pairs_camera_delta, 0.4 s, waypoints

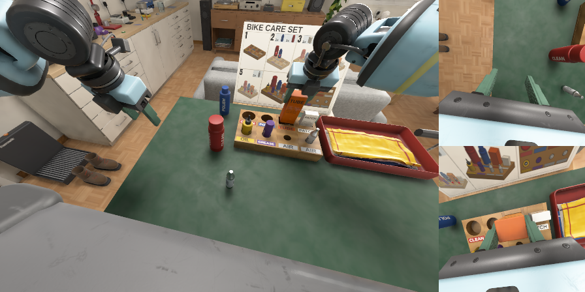R 252 -153 483, 7 32 95, 98 17 -13, 50. L -196 -75 384, 9 40 91, 94 27 -21, 60. Base. Head 12 52. Camera 416, 0 -61 -79

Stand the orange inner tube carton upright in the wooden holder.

R: position x=-1 y=+6 z=+8 grip=-4 | L: position x=+0 y=+0 z=+0 | base forward=+0 left=+0 turn_left=+0.0
